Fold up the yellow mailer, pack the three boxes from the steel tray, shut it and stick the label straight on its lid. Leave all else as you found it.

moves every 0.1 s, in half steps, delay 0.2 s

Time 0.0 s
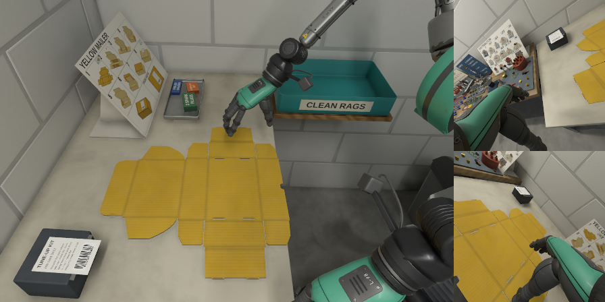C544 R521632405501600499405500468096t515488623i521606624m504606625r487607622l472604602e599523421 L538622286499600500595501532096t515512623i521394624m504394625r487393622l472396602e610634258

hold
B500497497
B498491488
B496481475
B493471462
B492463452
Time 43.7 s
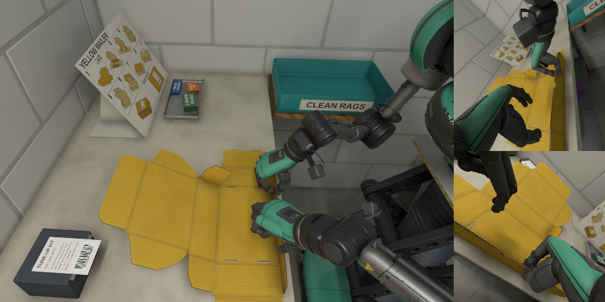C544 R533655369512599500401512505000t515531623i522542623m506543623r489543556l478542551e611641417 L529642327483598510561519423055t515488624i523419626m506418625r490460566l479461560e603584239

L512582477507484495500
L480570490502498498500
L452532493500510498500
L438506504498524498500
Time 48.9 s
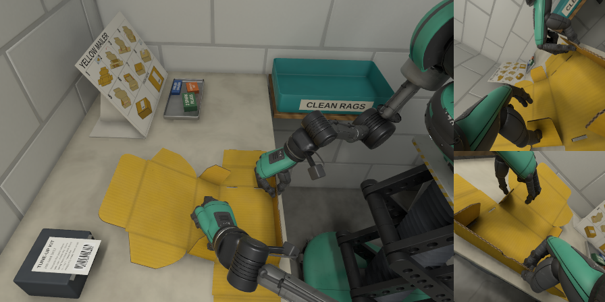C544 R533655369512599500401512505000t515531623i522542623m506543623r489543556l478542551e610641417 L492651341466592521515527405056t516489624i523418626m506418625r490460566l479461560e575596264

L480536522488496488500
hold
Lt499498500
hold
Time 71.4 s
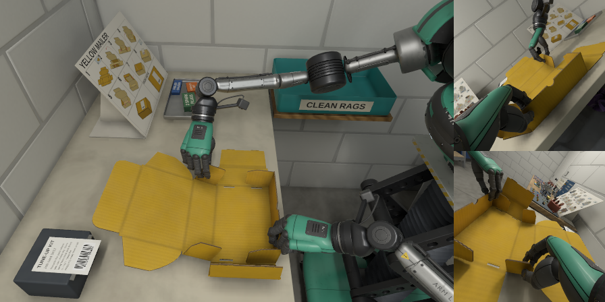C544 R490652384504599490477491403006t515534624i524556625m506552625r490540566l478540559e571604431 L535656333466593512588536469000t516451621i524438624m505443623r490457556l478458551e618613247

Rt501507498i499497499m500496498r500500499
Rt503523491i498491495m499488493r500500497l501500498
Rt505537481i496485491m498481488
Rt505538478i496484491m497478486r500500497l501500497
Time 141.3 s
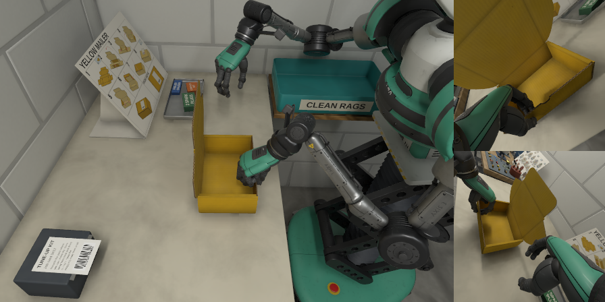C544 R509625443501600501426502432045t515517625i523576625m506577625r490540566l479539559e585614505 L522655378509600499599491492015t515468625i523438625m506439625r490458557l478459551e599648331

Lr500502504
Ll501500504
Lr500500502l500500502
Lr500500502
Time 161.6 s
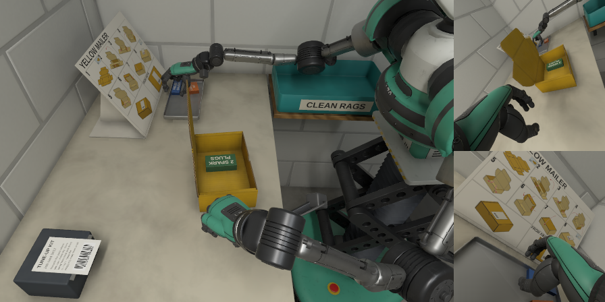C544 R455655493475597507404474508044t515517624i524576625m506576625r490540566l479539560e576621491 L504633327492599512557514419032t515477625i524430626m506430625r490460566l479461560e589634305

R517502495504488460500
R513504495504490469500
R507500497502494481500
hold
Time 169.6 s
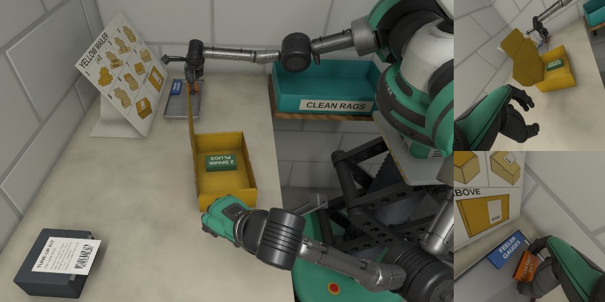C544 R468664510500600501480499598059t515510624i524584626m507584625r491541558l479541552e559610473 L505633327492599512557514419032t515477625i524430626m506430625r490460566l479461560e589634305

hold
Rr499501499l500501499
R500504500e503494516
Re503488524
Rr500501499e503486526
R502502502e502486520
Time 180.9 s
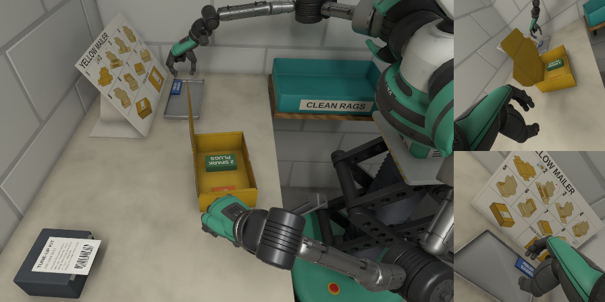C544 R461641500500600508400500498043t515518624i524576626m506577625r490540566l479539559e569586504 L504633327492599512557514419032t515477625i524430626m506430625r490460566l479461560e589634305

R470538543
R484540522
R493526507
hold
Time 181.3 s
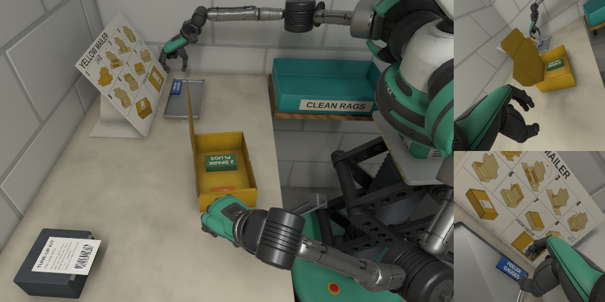C544 R454647511500600509400500499043t515518624i524576626m506577625r490540566l479539559e560589491 L504633327492599512557514419032t515477625i524430626m506430625r490460566l479461560e589634305

hold
R500500500500502500500
R500500500
hold
R501500496
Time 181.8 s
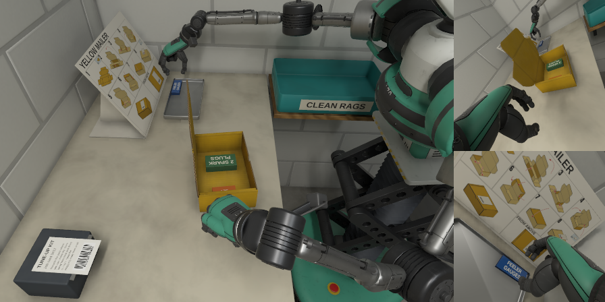C544 R454648511500600509400500499043t515518624i524576626m506577625r490540566l479539559e559590490 L504633327492599512557514419032t515477625i524430626m506430625r490460566l479461560e589634305

R508510476498500500500
R514522455494502499500
R519528439490502500500
R518530437490502500500
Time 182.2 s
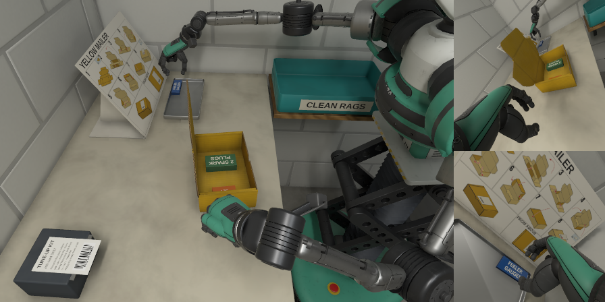C544 R455650506500600507400500500043t515518624i524576626m506577625r490540566l479539559e562591494 L504633327492599512557514419032t515477625i524430626m506430625r490460566l479461560e589634305

R518536444492502500500e518508519
R515542452492502500500e510508510
R509540472e504512501
R504536491498500500500e501516494
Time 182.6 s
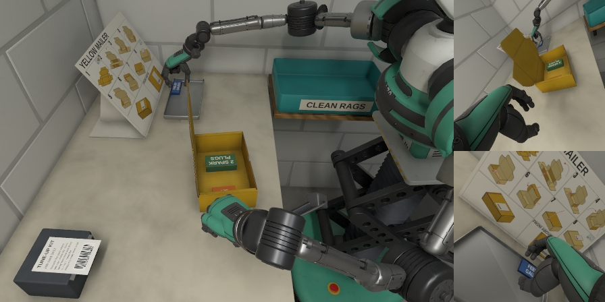C544 R458657496500600502400500501043t515518624i524576626m506577625r490540566l479539559e566593498 L504633327492599512557514419032t515477625i524430626m506430625r490460566l479461560e589634305

R502522510
R505508524
R509500527
R514498522
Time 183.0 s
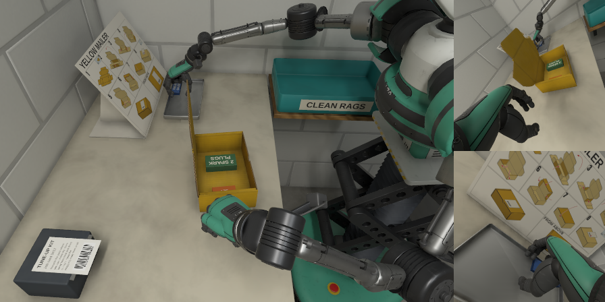C544 R459663495500600501400500501043t515518624i524576626m506577625r490540566l479539559e566595497 L504633327492599512557514419032t515477625i524430626m506430625r490460566l479461560e589634305

R521500514
R528500509
R533500504
R531500502m500499501
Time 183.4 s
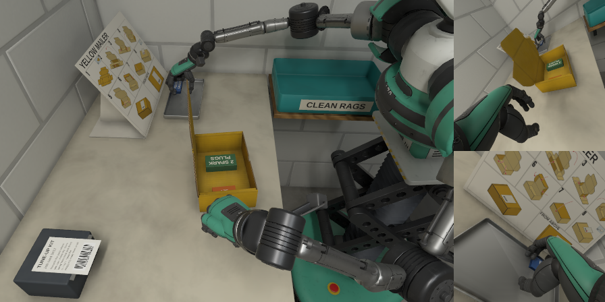C544 R462662498499600501400499501044t515518624i524576626m506577625r490540566l479539559e570595502 L504633327492599512557514419032t515477625i524430626m506430625r490460566l479461560e589634305

R520500500
Rm500498501
Rm500498500
hold
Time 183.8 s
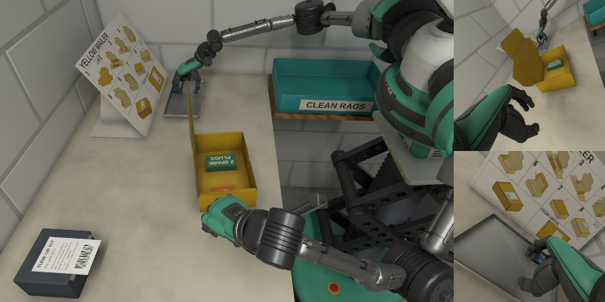C544 R468662499500600501400500501043t515518624i524576626m507576626r490540566l479539559e574594506 L504633327492599512557514419032t515477625i524430626m506430625r490460566l479461560e589634305

Rm500501500
hold
Rm500501500
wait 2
R486462513500496500500
R471430528500494500500
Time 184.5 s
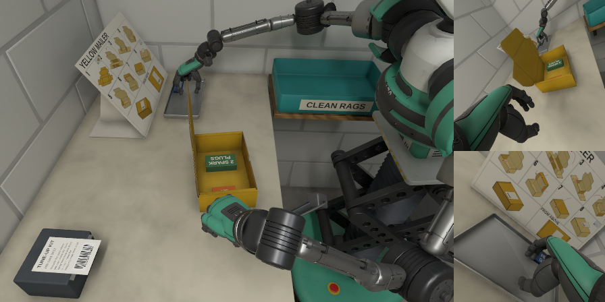C544 R467662499500600500400500501043t515518624i524576626m507576626r490540566l479539559e574594506 L504633327492599512557514419032t515477625i524430626m506430625r490460566l479461560e589634305

R457428543500490500500
R459460543500490500500
R473486530500492500500
R488496512
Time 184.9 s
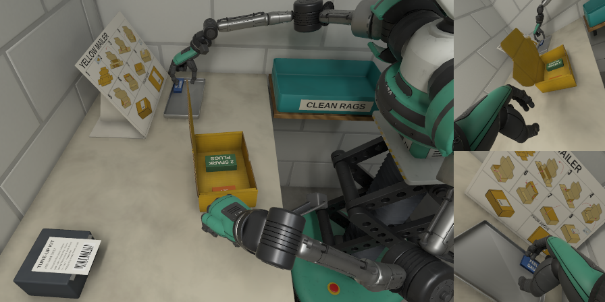C544 R461652505500600500400500496043t515518624i524576626m507576626r490540566l479539559e567591500 L505633327492599512557514419032t515477625i524430626m506430625r490460566l479461560e589634305

hold
hold
hold
hold
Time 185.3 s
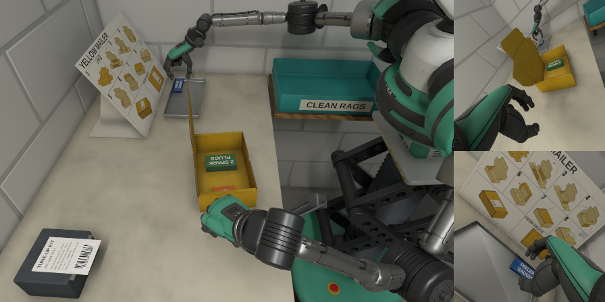C544 R459651507500600500400500494043t515518624i524576626m507576626r490540566l479539559e565591498 L504633327492599512557514419032t515477625i524430626m506430625r490460566l479461560e589634305

hold
hold
R502500500
hold
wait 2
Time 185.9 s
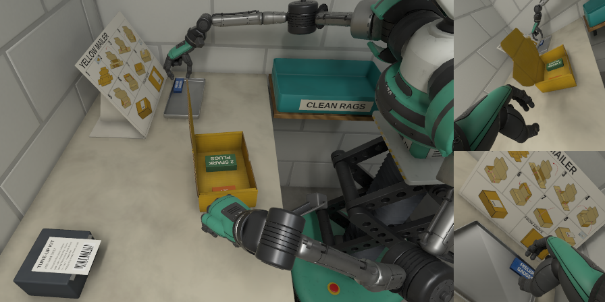C544 R459651507500600501400500494043t515518624i524576626m507576626r490540566l479539559e566591498 L504633327492599512557514419032t515477625i524430626m506430625r490460566l479461560e589634305

R495518505500506500500
R490536510500510500500
R489550508500510500500
R493548505500506500500
R498532502
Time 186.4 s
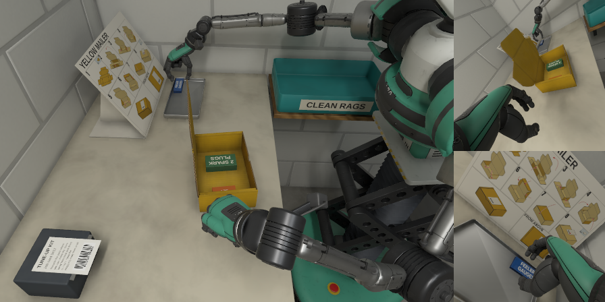C544 R458655508500600500400500498043t515518624i524576626m507576626r490540566l479539559e563594493 L504633327492599512557514419032t515477625i524430626m506430625r490460566l479461560e589634305

R502512502
R506500501
R512500500
R516500501
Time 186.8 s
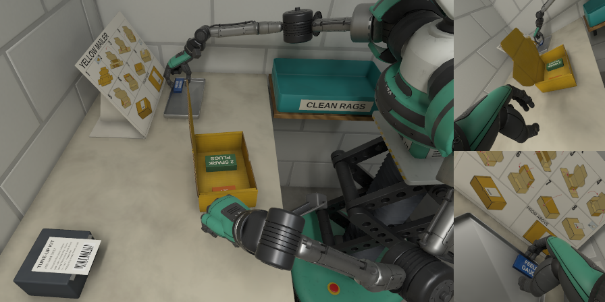C544 R457661509500600500400500500043t515518624i524576626m507576626r490540566l479539559e562596491 L504633327492599512557514419032t515477625i524430626m506430625r490460566l479461560e589634305

R520500500
R524500499e531490543
R528500499
R520500500
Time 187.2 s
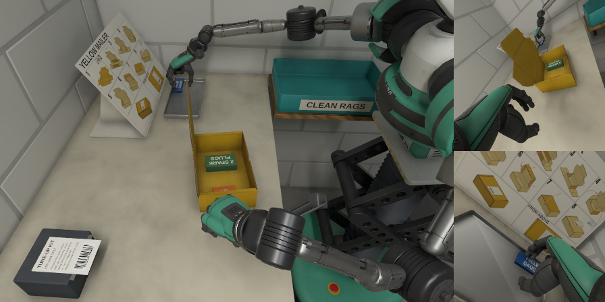C544 R461661509500600501400500500043t515518624i524576626m507576626r490540566l479539559e567595499 L504633327492599512557514419032t515477625i524430626m506430625r490460566l479461560e589634305

hold
hold
hold
R484494499
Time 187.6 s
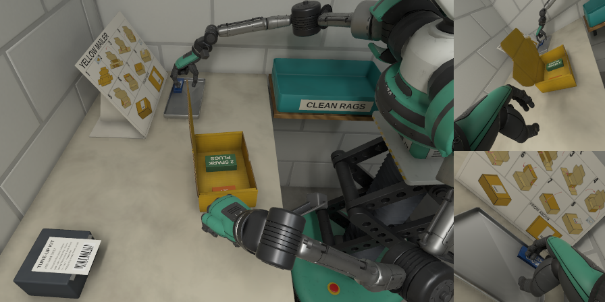C544 R464661509500600500400500500043t515518624i524576626m507576626r490540566l479539559e570594503 L504633327492599512557514419032t515477625i524430626m506430625r490460566l479461560e589635305

R469492500
R465494497
R473500499
R486500501
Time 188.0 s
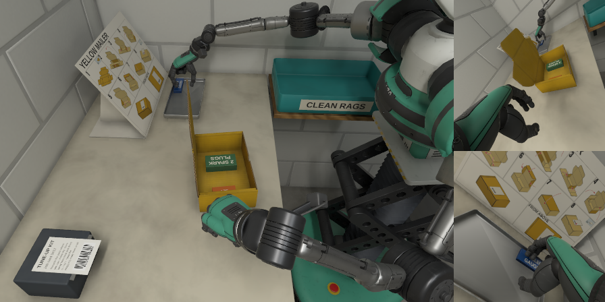C544 R460660509500600500400500500043t515518624i524576626m507576626r490540566l479539559e564595496 L504633327492599512557514419032t515477625i524430626m506430625r490460566l479461560e589635305

hold
hold
hold
hold
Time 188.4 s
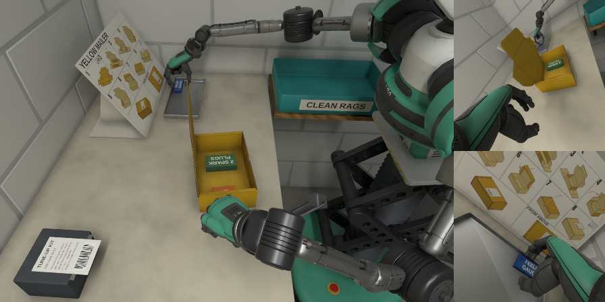C544 R457660509500600500400500500043t515518624i524576626m507576626r490540566l479539559e562595492 L504633327492599512557514419032t515477625i524430626m506430625r490460566l479461560e589635305

R500500498
R500502500
R500504500
R500504500
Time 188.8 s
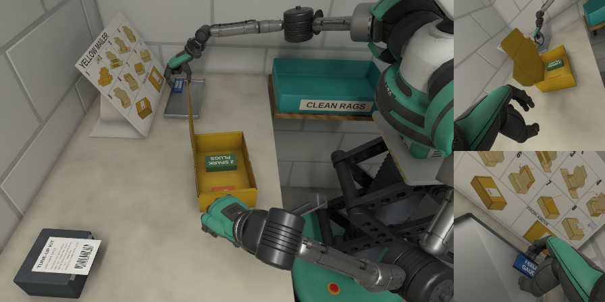C544 R457661509500600500400500500043t515518624i524576626m507576626r490540566l479539559e562595492 L504633327492599512557514419032t515477625i524430626m506430625r490460566l479461560e589635305

hold
R502504500
hold
Rm500500499
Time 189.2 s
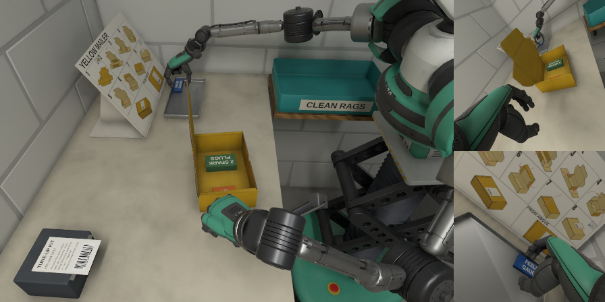C544 R457661509499600500400499500043t515518624i524576626m507576626r490540566l479539559e561595491 L504633327492599512557514419032t515477625i524430626m506430625r490460566l479461560e589635305

R500504500i500501500
hold
hold
Ri500501500
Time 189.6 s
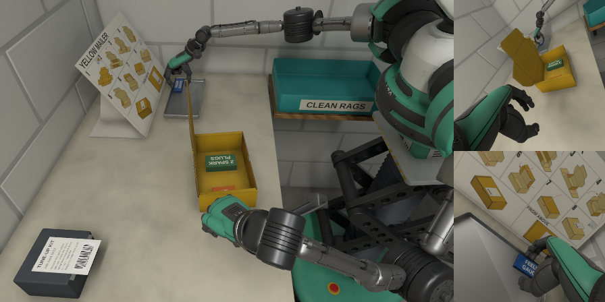C544 R457661508499600500400499500043t515518624i524576625m506576625r490540566l479539559e561595491 L505633327492599512557514419032t515477625i524430626m506430625r490460566l479461560e589635305

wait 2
R505500503
R509500504
R514506508
R514510508
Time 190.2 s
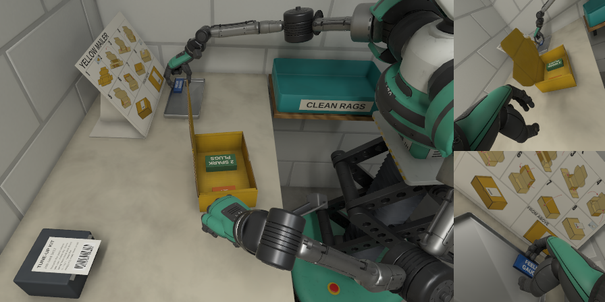C544 R458661509500600500400500500044t515518624i524577625m506576625r490540566l479539559e562595493 L504633327492599512557514419032t515477625i524430626m506430625r490460566l479461560e589635305

R507508505
Rm500500501
hold
R502506500
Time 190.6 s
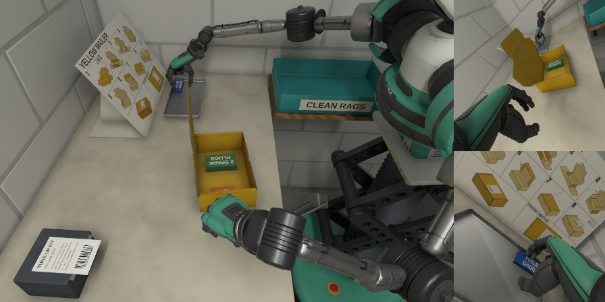C544 R459662510499600500400499500044t515518624i524577625m507576624r490540566l479539559e564596495 L505633326492599512557514419032t515477625i524430626m506430625r490460566l479461560e589635305

hold
hold
Rm499501502
hold
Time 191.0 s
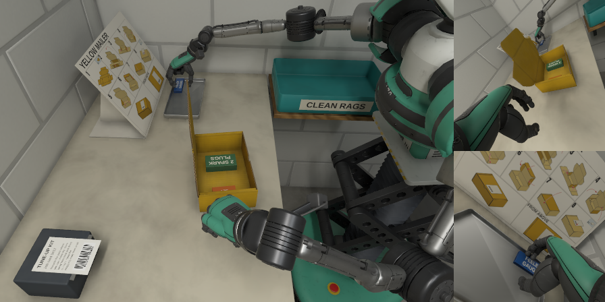C544 R459662509499600501400499500043t515518624i524577625m506576625r490540566l479539559e564596495 L505633326492599512557514419032t515477625i524430626m506430625r490460566l479461560e589635305

R502504502
hold
hold
hold
R502504502m500502501
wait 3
R504504501
R508504500m500501500
R512504500
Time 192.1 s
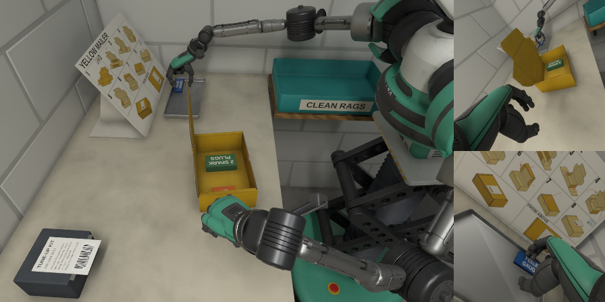C544 R460661510499600500400499500044t515518624i524577625m506577626r490540566l479539559e565596496 L504633327492599512557514419032t515477625i524430626m506430625r490460566l479461560e589635305

R516504499
R518504497
R520504496
R518504497m501498500
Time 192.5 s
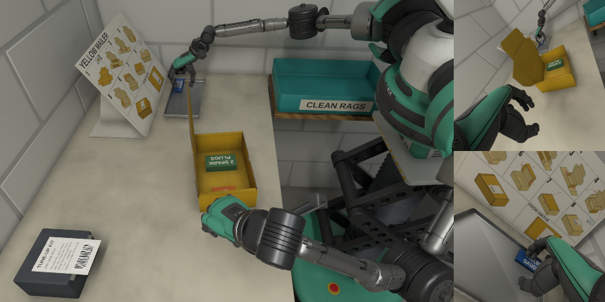C544 R462661509499600501400499500045t515518624i524577625m506578626r490540566l479539559e568595500 L504633327492599512557514419032t515477625i524430626m506430625r490460566l479461560e589635305

R518504497
R514504497m501497500
Rm500497500
Ri500499500
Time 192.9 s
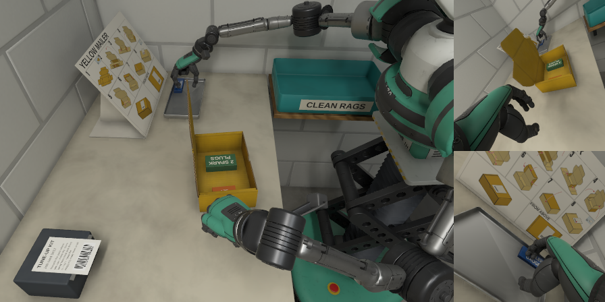C544 R465661508499600501400499500044t515518624i524577625m507577625r490540566l479539559e571595504 L504633327492599512557514419032t515477625i524430626m506430625r490460566l479461560e589635305

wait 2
R498494492
R492488479
R479488453
R471498434m500501500
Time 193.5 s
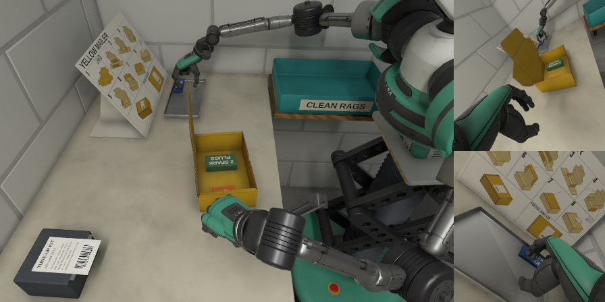C544 R465661508500600500400500500043t515518624i524576625m507575625r490540566l479539559e571594504 L504633327492599512557514419032t515477625i524430626m506430625r490460566l479461560e589635305

R476512441
R487522466
R494520491
R494512503
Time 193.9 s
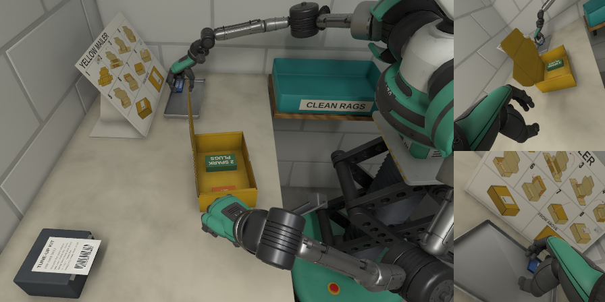C544 R460661497500600500400500500043t515518624i524576625m507576625r490540566l479539559e567595499 L504633326492599512557514419032t515477625i524430626m506430625r490460566l479461560e589635305

R494504509
R496504511m499502500
R496504513m499503501
R499502515m499504501
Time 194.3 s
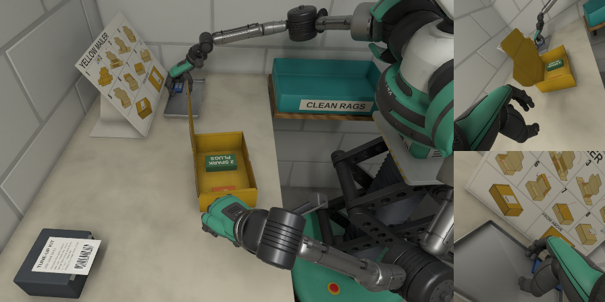C544 R459663497500600500400500500042t515518624i524576625m507574625r490540566l479539559e566596497 L505633327492599512557514419032t515477625i524430626m506430625r490460566l479461560e589635305

R500502510
Rm500504501
Rm500504501
Rm500504501
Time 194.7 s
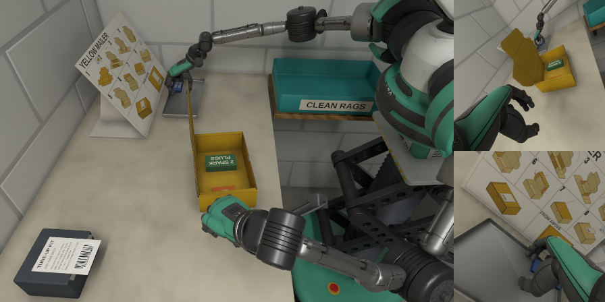C544 R459664499499600500400499500043t515518624i524576625m506575625r490540566l479539559e565597496 L505633327492599512557514419032t515477625i524430626m506430625r490460566l479461560e589635305

Rm500504501
R501502504m500504500
R505504507
R510504510m499504500
R516504509
R520504508
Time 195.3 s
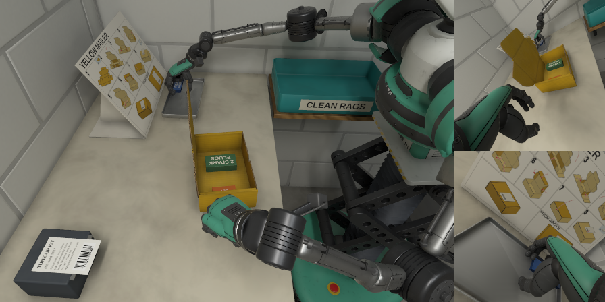C544 R460664500499600500400499500044t515518624i524576625m507578625r490540566l479539559e566597498 L504633327492599512557514419032t515477625i524430626m506430625r490460566l479461560e589635305

R522502508m500499500
R522500506m500498500
R523500504m500497500
R519500502m500496500
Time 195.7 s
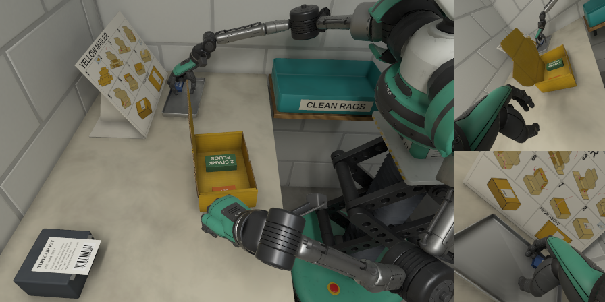C544 R463664501500600500400500500045t515518624i524576625m506580625r490540566l479539559e570596502 L504633327492599512557514419032t515477625i524430626m506430625r490460566l479461560e589635305

Re506490509
Rm500497500
hold
hold
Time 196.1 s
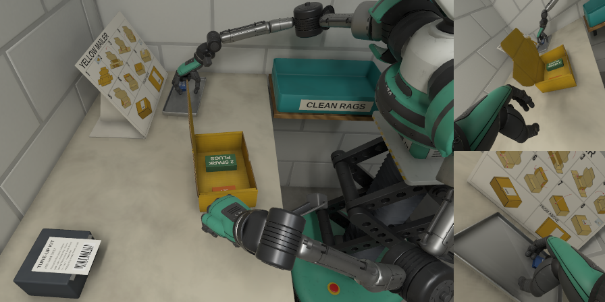C544 R466664502500600500400500500044t515518624i524576625m506577625r490540566l479539559e572595505 L504633327492599512557514419032t515477625i524430626m506430625r490460566l479461560e589634305

hold
R505498503501494494500
R511498506500486488500
R516496509501482485500
R518496509501480485500
